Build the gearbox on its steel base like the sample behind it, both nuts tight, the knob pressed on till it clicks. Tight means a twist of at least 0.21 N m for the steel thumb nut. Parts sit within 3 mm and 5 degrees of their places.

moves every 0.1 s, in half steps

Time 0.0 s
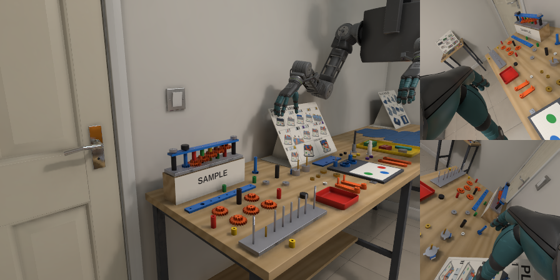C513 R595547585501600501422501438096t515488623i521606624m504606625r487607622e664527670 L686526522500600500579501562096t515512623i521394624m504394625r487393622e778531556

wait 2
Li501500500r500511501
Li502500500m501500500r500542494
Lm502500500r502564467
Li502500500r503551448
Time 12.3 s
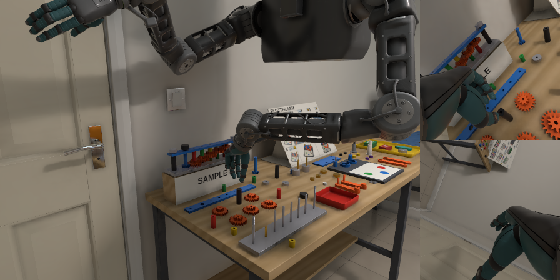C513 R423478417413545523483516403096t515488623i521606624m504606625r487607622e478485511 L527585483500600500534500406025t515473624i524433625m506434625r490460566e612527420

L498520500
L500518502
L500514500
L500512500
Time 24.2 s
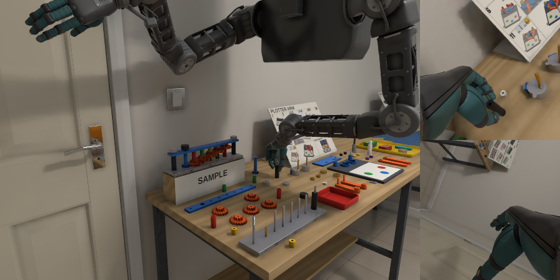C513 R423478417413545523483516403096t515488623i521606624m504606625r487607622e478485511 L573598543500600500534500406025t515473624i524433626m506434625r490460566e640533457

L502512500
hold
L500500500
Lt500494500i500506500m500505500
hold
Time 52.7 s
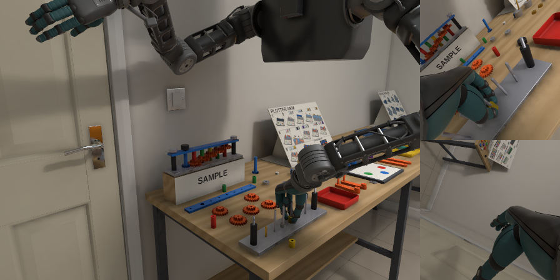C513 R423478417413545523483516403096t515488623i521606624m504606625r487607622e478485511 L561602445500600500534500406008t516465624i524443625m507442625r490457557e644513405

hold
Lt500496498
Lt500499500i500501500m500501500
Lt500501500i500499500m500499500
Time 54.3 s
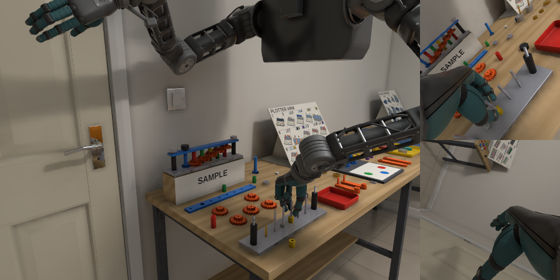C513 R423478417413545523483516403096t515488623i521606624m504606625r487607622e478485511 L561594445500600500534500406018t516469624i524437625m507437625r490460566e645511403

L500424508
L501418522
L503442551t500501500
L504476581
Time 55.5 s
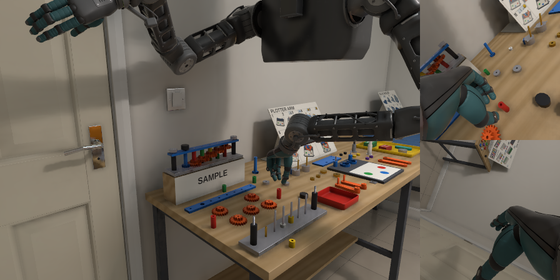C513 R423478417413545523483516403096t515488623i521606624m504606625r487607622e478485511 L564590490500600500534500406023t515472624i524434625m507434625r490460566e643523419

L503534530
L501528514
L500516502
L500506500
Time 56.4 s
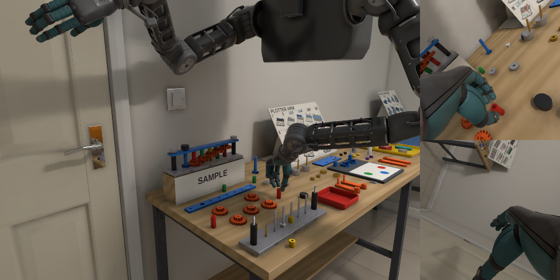C513 R423478417413545523483516403096t515488623i521606624m504606625r487607622e478485511 L564598492500600500534500406024t515472624i524434625m507434625r490460566e642525423

L500522500
L500512500
hold
hold
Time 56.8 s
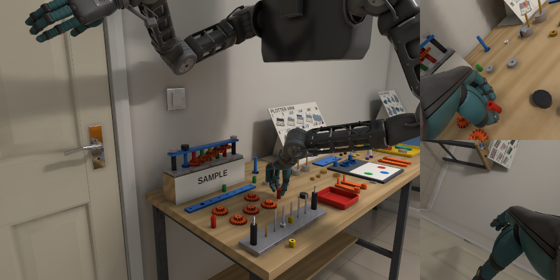C513 R423478417413545523483516403096t515488623i521606624m504606625r487607622e478485511 L564601492500600500534500406024t515472624i524434625m507434625r490460566e641526424

Lt500495500i500505500m500505500
L500502498
Li500505500m500505500
Lt500496500i500505500m500505500
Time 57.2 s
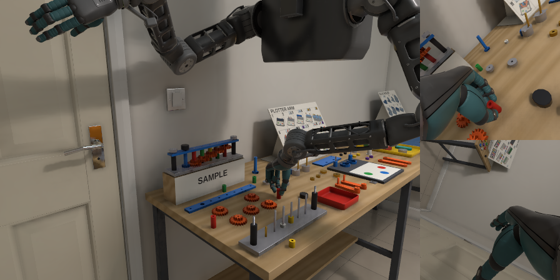C513 R423478417413545523483516403096t515488623i521606624m504606625r487607622e478485511 L563602492500600500534500406014t515468624i524439625m507439625r490460566e641526424

Lt500496500
Lt500499500i499501500m500501500
Lt501495498i499503499m499502499r500500498
Lt501494498r500500497
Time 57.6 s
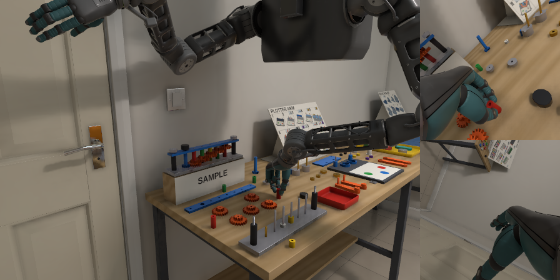C513 R423478417413545523483516403096t515488623i521606624m504606625r487607622e478485511 L563602492500600500534500406009t515465624i524441625m506441625r490460565e641526424

Lt501493498i499504499m500504499
Lt500495499r500500497
Lt500497499m500502499r500500497
Li500503499
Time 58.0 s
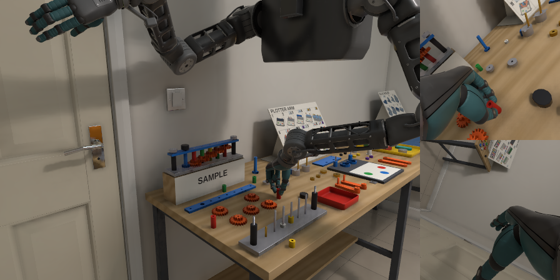C513 R423478417413545523483516403096t515488623i521606624m504606625r487607622e478485511 L563602492500600500534500406009t515466624i523442625m506442625r490459561e641526424

Lt500496499r500499498
Lt500495499
L500498500
L500488500
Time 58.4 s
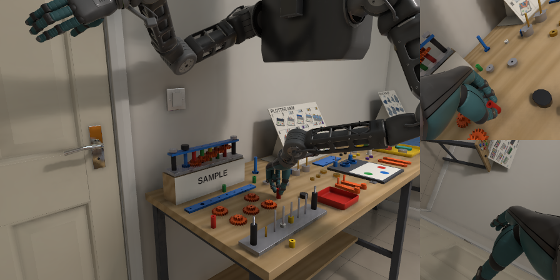C513 R423478417413545523483516403096t515488623i521606624m504606625r487607622e478485511 L563601492500600500534500406008t514465624i524442625m506442625r490459560e641526424

L500476500
L501460496m500502499r500500499
L504446489
L510434469t501495499
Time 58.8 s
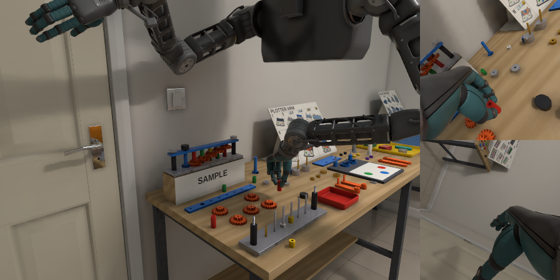C513 R423478417413545523483516403096t515488623i521606624m504606625r487607622e478485511 L564592491500600500534500406008t514465624i524442625m506442625r490459559e643524421

L515432449i499503499
L522444425t501494498r500499499
L529458410i499504499m500503499
L532470405
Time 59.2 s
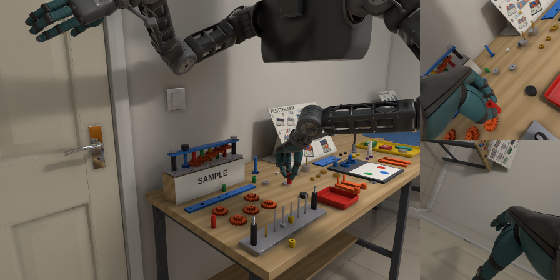C513 R423478417413545523483516403096t515488623i521606624m504606625r487607622e477485511 L569581475500600500534500406008t515465624i524442625m506442625r490458558e649515410

L532476405
L527488418
L522498434
L513510456
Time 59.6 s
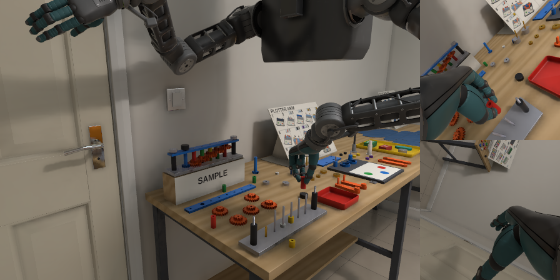C513 R423478417413545523483516403096t515488623i521606624m504606625r487607622e477485511 L575579459500600500534500406007t515465624i524442626m506443625r490458558e656502400

L508518474
L504514489
hold
hold
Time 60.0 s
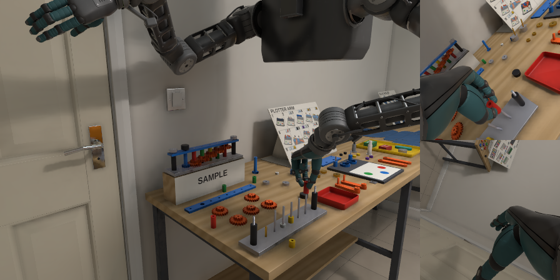C513 R423478417413545523483516403096t515488623i521606624m504606625r487607622e478485511 L575581457500600500534500406007t515465624i524442626m506443625r490458558e656500399

L500506500503500497500
L500512500507500494500
L500514500507500494500
L502512500
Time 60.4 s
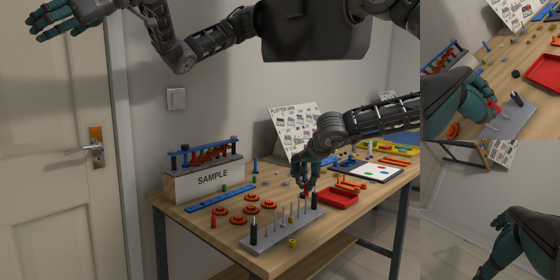C513 R423478417413545523483516403096t515488623i521606624m504606625r487607622e478485511 L575583457503600504534503406007t515465624i524442626m506442625r490458558e655501399

L502510500
L500510500
hold
L500502502
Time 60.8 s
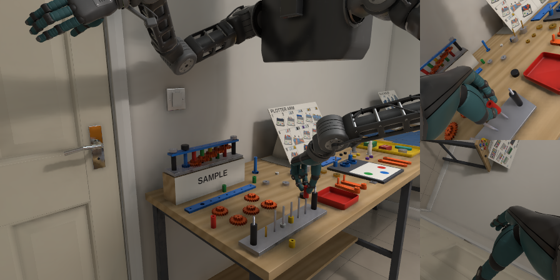C513 R423478417413545523483516403096t515488623i521606624m504606625r487607622e478485511 L575585457503600504534503406007t515465624i524442626m506442625r490458558e655502400

hold
hold
L500516500
L500534500
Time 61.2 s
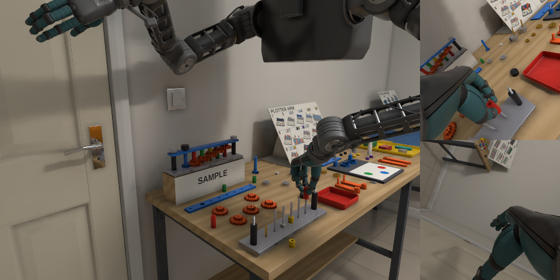C513 R423478417413545523483516403096t515488623i521606624m504606625r487607622e478485511 L576587457503600504534503406007t515465624i524442626m506443625r490458558e655503400

L500542500
L500542500
L500540500
L500538500
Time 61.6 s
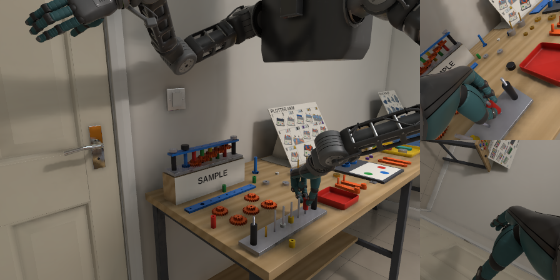C513 R423478417413545523483516403096t515488623i521606624m504606625r487607622e478485511 L576596457503600504534503406007t514465624i524442625m506443625r490458558e653506403

L500528500
L500516500
L500506500
L500502500
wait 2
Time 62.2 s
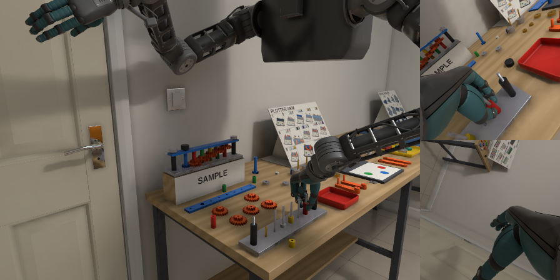C513 R423478417413545523483516403096t515488623i521606624m504606625r487607622e478485511 L576599457503600504534503406008t514465624i524443625m506443625r490458558e652508404

Lt500497499i500502499m500501500
Lt500501500i500501500m500501500
Lt500502500i500498500m500498500
Lt500504500i500496500m500496500
hold
Lt500502500
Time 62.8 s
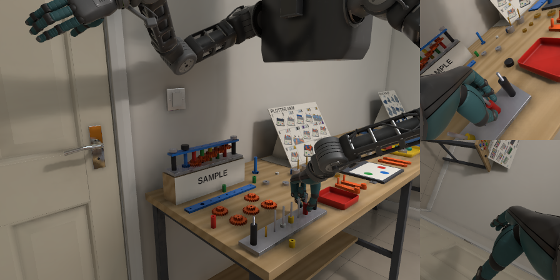C513 R423478417413545523483516403096t515488623i521606624m504606625r487607622e478485511 L576599457503600504534503406015t514469624i524439625m506439625r490458558e652508404

Li500497500m500498500r500501504
Lt501500500r500501505
L500498500r500502506
L500496500m500499500r500501504
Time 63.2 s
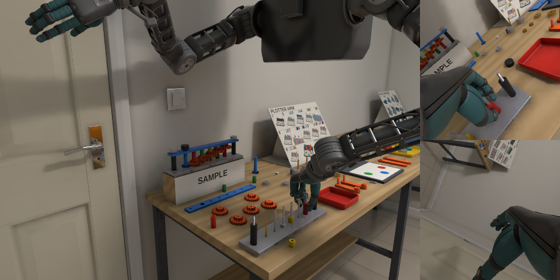C513 R423478417413545523483516403096t515488623i521606624m504606625r487607622e478485511 L576599457503600504534503406017t515469624i524436625m506437625r490459563e652508404

L500488500497500503500r500501503
L500476500493500506500
L502460502493500506500r500500501
L502442500
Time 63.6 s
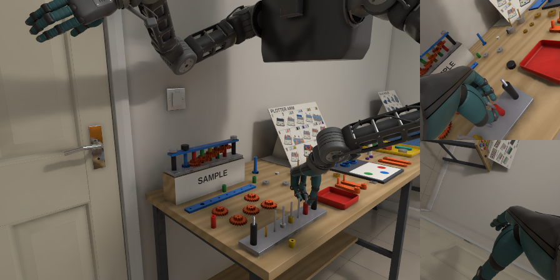C513 R423478417413545523483516403096t515488623i521606624m504606625r487607622e478485511 L576592457500600500534500406018t515469624i524436625m506437625r490460566e654506402

L497426507498506500500t500503500i500498500m500497500
L490412521498516502500
L482426547499522504500
L472462576499524504500
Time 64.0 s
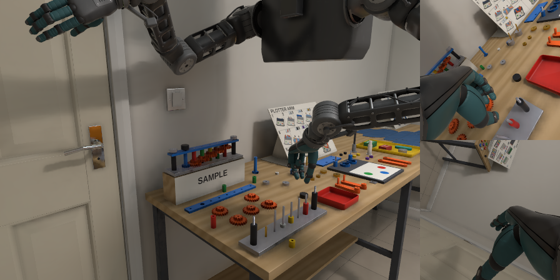C513 R423478417413545523483516403096t515488623i521606624m504606625r487607622e477485511 L573577463498600499523500403023t515472624i524434625m506434625r490460566e654503400

L463498599501524504500e445576547
L460518605501526504500
L463528602501526504500t500500501
L463530600499526504500
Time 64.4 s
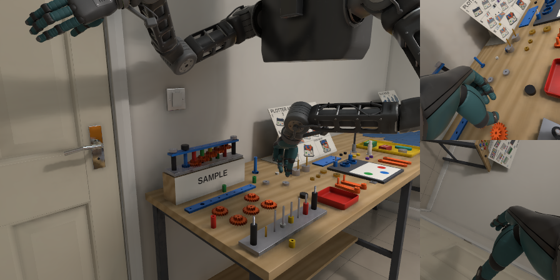C513 R423478417413545523483516403096t515488623i521606624m504606625r487607622e478485511 L565581484495600500505500400023t515472624i524434625m506434625r490460566e641518410

L461530601499526504500
L462530603501524504500
L463530602501524506500
L465530600501526506500
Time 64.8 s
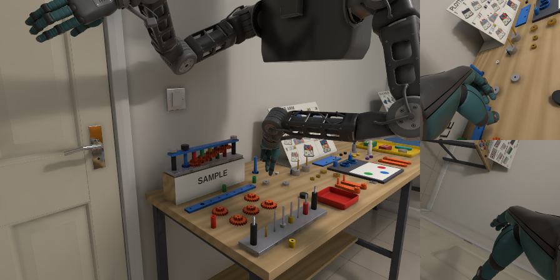C513 R423478417413545523483516403096t515488623i521606624m504606625r487607622e478485511 L557587505491600501486500401023t515472625i524434625m506434625r490460566e625529424

L465528600501526506500
L462528597501524504500
L466526587503524503500
L473524574503524505500
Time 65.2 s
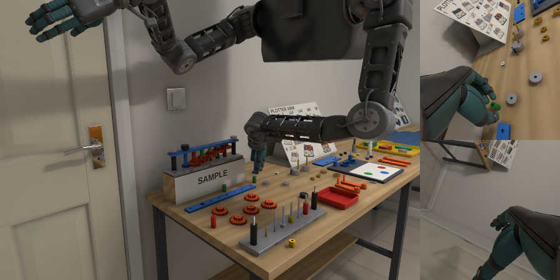C513 R423478417413545523483516403096t515488623i521606624m504606625r487607622e478485511 L549593525489599504469500405023t515472625i524434625m506434625r490460566e608532438

L483524551503522505500
L490524531501516504500
L495518513500510502500
hold
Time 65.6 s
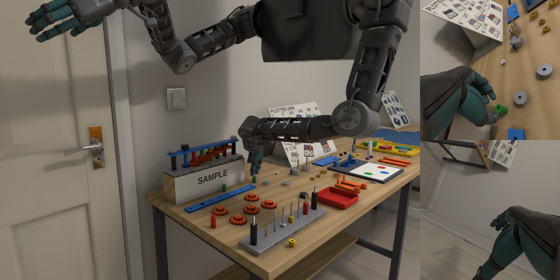C513 R423478417413545523483516403096t515488623i521606624m504606625r487607622e478485511 L547598531487599505459500409023t515472625i524434625m506434625r490460566e601532445

L500502500
hold
hold
L502514498
L502528498
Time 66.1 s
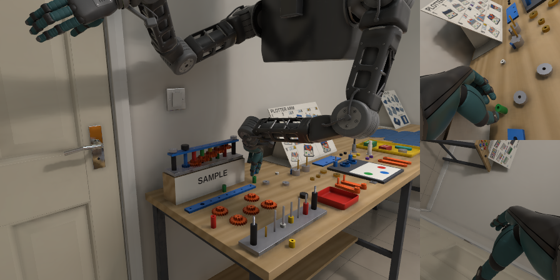C513 R423478417413545523483516403096t515488623i521606624m504606625r487607622e478485511 L547599530487599506459500409023t515472625i524434625m506434625r490460566e601532446

L502530498
L500520500
L500512500
hold
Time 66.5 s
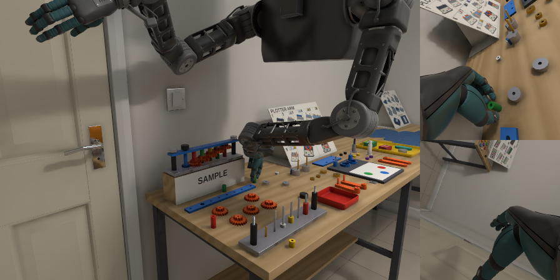C513 R423478417413545523483516403096t515488623i521606624m504606625r487607622e478485511 L547603530487599506459500409023t515472625i524434625m506434625r490460566e601532447

hold
Lt500494500i499505500m500505500
hold
Lt500494500i500505500
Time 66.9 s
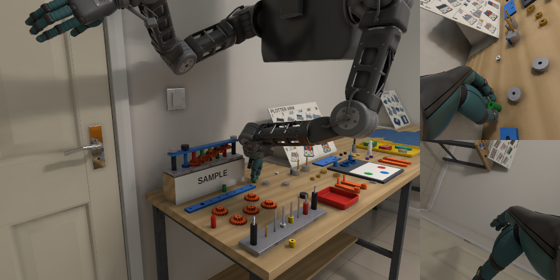C513 R423478417413545523483516403096t515488623i521606624m504606625r487607622e478485511 L547603530487599506459500409014t515467625i523439625m506438625r490460566e601532447

Lt500496500i500505500m500505500
Lt500497499i500501500m500501500
Lt501493498i499503499m500502499r500500498
Lr500500497
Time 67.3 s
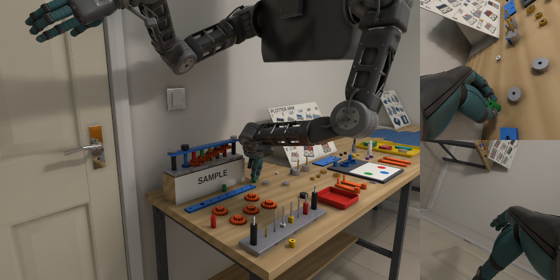C513 R423478417413545523483516403096t515488623i521606624m504606625r487607622e478485511 L547603530487599506459500409009t515464624i524440626m506441625r490460565e601532447

Lt501494498i499505498m500502499
Lr500500497
Lt500497499i500504499m500501500r500500497
Lr500499498
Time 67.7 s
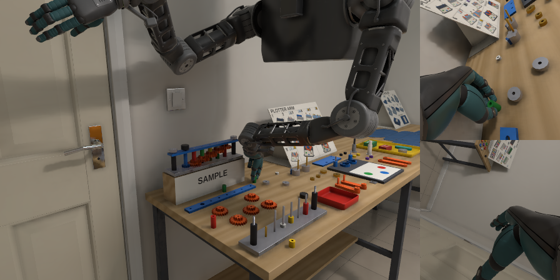C513 R423478417413545523483516403096t515488623i521606624m504606625r487607622e478485511 L547604530487599506459500409009t515464624i524440625m506441625r490460561e601532447

hold
L500498500
L502490498500498500500
L503478493500496500500
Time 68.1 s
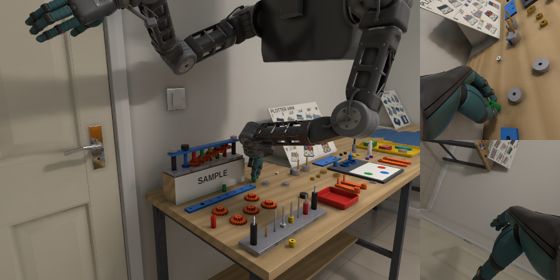C513 R423478417413545523483516403096t515488623i521606624m504606625r487607622e478485511 L548602530487599506460500409009t515464624i524440626m506441625r490459561e602532446

L505468478500488500500e528504477
L509464459500480500500e545502463
L518466433500476498500e557498444
L522470413500476500500
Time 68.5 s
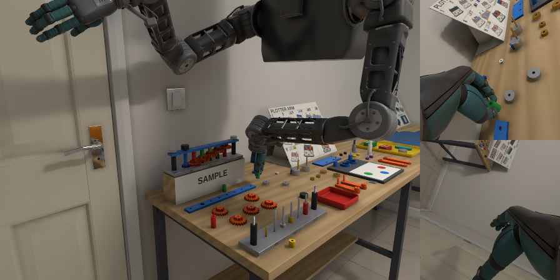C513 R423478417413545523483516403096t515488623i521606624m504606625r487607622e478485511 L550595520487599504473500404009t515464624i524440626m506441625r490459561e610533439

L525474400500476500500
L528474395500476500500t502496499
L527474391500476500500t502495499i499504499m500502499r500500499
L525476392500476500500
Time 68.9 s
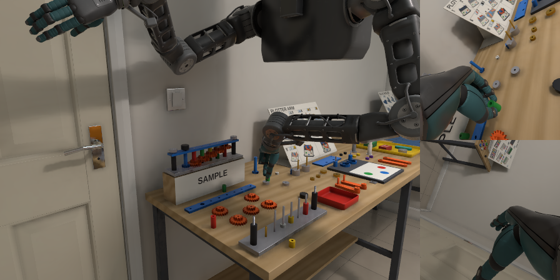C513 R423478417413545523483516403096t515488623i521606624m504606625r487607622e477485511 L556589498486599502490500400008t515464624i524440626m506442624r490459560e625528423

L527476391498476498500t501494498i499505498r500499498
L527476393500474500500
L527476391500474500500r500499498
L527476391500476500500
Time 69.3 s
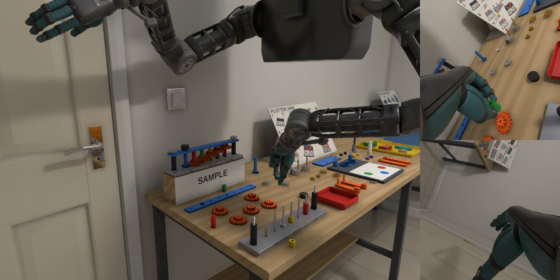C513 R423478417413545523483516403096t515488623i521606624m504606625r487607622e477485511 L562584475486599499509500400008t515464624i524440625m506442624r490458558e640518409

L524476396500476500500
L525480400500476500500t501495499
L521488411498476498500t501496499i499504499r500500501
L517498429498476500500
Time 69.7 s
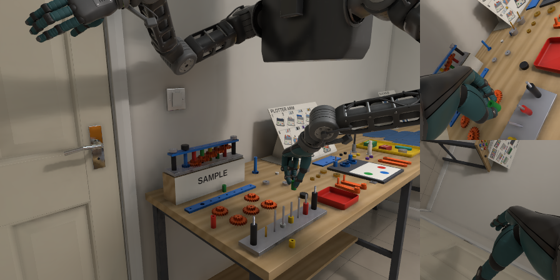C513 R423478417413545523483516403096t515488623i521606624m504606625r487607622e477485511 L566580456487599496526500403008t515464624i524440625m506442624r490458558e652504400

L512512454500480500500r500501501
L508520474500486500500r500501501
L501514487
hold
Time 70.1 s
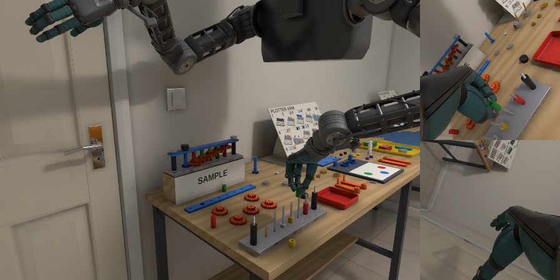C513 R423478417413545523483516403096t515488623i521606624m504606625r487607622e478485511 L568583451487599495534500406008t515464624i524440625m506442624r490459559e656500399

L500500500
hold
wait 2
L502504500505500495500
L502508500510500490500
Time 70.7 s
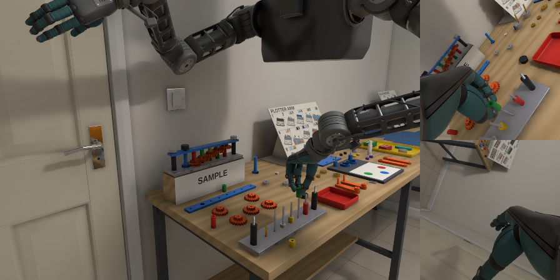C513 R423478417413545523483516403096t515488623i521606624m504606625r487607622e478485511 L568583451489599497534501406008t515464624i524440625m506442624r490459559e655500398

L500506498508500492500
L498504500
L500508500
L502512500
